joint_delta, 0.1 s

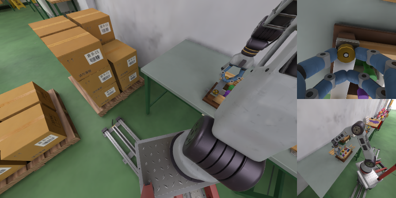R joints 49 28 109 -1 50 88, 613 -368 96, -9 9 -99, -72 -69 0, 21, tips 18 -18 147, 18 18 146, -18 6 142, -18 -5 142. Torso joints 381. Base. Camera 292 175 519, 54 -12 -83, -21 -98 0

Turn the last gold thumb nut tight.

R508499502545494748486t500518493i500475489m500489494r500511494
